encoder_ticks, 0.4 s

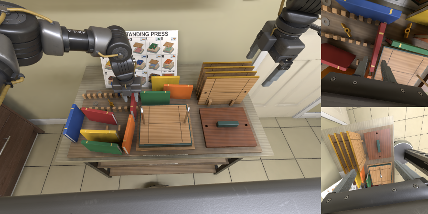R joints 133 43 -128 117 -70 23 65, 472 -330 380, 3 2 -100, -100 -4 -3, 110. L joints 92 10 -116 83 -65 5 163, 548 105 146, 0 0 -100, -2 -100 0, 38. Torso joints 861. Base. Camera 120 -4 724, 55 -3 -84, -6 -100 0
3565,2542,594,3374,1253,2314,2788,110,3096,2156,731,2998,1307,2104,3906,38,861,0,0,2048

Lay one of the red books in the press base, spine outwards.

3512,2554,652,3459,1367,2178,2726,110,3060,2148,720,2971,1327,2078,3891,7,860,0,0,2048
